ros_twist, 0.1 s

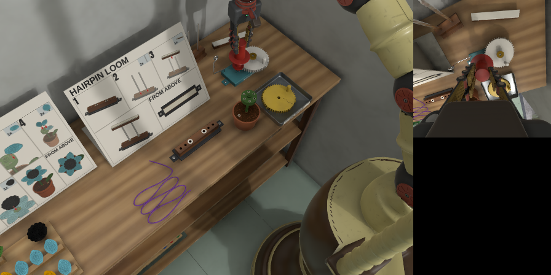R 731 31 164, -1 -1 -100, -8 -100 1, 33. Base. Camera -13 569 1145, 42 -24 -87, -47 -88 1

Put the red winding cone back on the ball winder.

twist: {linear: {x: 0.000, y: 0.000, z: -0.027}, angular: {x: 0.00, y: 0.00, z: 0.00}}
gripper: {position: 0.024}
cmd_vel: {linear: {x: 0.000, y: 0.000}, angular: {z: 0.00}}
